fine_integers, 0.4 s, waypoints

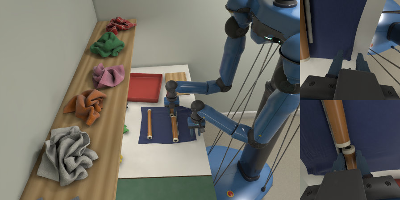R 409 -245 792, 0 0 -100, 99 -16 0, 30. L 313 -39 796, 0 0 -100, -99 17 0, 34. Base. Camera 630 750 1855, -6 -73 -68, -98 16 -8
40943,-24520,79170,23932,20307,38,3031,31314,-3875,79650,20214,-23970,18,3439,0,0,0

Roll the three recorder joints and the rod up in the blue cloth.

40790,-24438,79097,23930,20318,18,2385,31331,-3869,79641,20214,-23968,17,3439,2,-1,0
